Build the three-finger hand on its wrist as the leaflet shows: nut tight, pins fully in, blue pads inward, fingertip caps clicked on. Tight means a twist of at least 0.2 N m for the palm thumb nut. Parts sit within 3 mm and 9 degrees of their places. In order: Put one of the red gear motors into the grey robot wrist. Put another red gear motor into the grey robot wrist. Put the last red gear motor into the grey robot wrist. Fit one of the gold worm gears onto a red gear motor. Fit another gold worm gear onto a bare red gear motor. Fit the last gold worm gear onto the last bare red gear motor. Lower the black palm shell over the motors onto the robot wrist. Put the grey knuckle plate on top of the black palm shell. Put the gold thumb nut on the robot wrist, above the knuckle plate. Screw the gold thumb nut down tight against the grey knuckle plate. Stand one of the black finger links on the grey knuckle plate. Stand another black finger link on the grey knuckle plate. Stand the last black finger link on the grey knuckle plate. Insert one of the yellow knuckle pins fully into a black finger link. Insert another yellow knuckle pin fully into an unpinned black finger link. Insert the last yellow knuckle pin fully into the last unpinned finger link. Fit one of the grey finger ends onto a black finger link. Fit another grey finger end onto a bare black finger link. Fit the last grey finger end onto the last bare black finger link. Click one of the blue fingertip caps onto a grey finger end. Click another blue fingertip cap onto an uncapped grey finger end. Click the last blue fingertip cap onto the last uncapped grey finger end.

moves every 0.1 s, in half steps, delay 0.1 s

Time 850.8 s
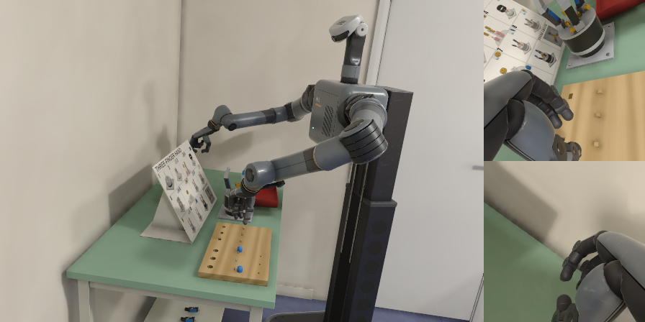C517 R463625700500600500401500516007t517530607i525563609m506544575r487540567e574571723 L515641550499600499558500419028t516476624i526431625m506431624r487460566e586550477

L502540436500448500500
L497530454499462502500
L497520471499476502500
L497510486
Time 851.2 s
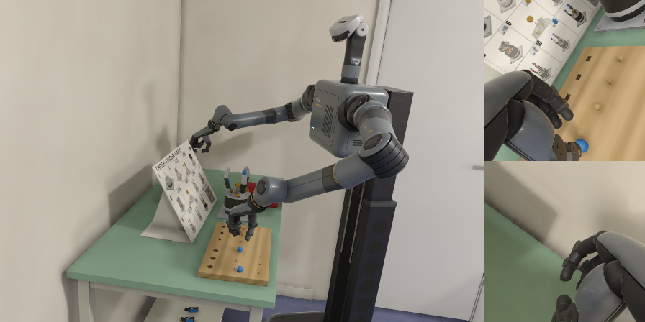C517 R463625700500600500401500516007t517530607i525563609m506544575r487540567e574571723 L515648539499600499579500439028t516476624i526431625m506431624r487460566e596556477

L499504497500496500500
hold
hold
hold
L500508500
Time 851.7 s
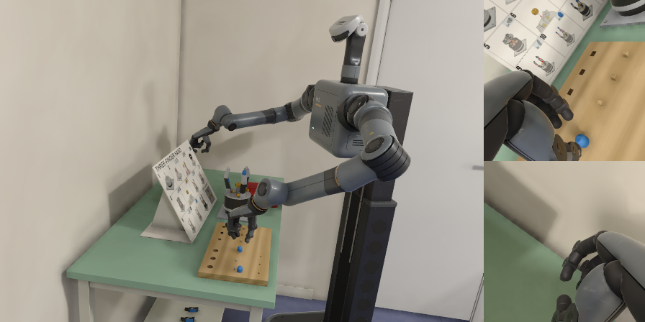C517 R463625700500600500401500516007t517530607i525563609m506544575r487540567e574571723 L515648539500600499580500440028t516476624i526431625m506431624r487460566e596557477

L500520500500502500500
L499534497
L499540497503502499500
L500534500
